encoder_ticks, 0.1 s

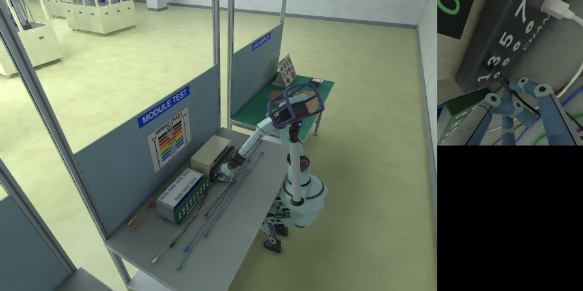R joints -45 12 118 -64 30 -89, 411 297 61, 52 4 -85, -85 -8 -52, 18, tips 0 28 100, 12 1 144, -10 0 143. Torso joints 130. Base. Camera -255 1433 1350, 41 -68 -61, -86 -50 -1
1539,2190,3389,1318,2391,1038,18,0,28,100,12,1,144,-10,0,143,130,0,0,2048

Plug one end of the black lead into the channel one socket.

1544,2193,3381,1324,2389,1027,3,0,28,100,-5,-1,135,7,-2,134,130,0,0,2048
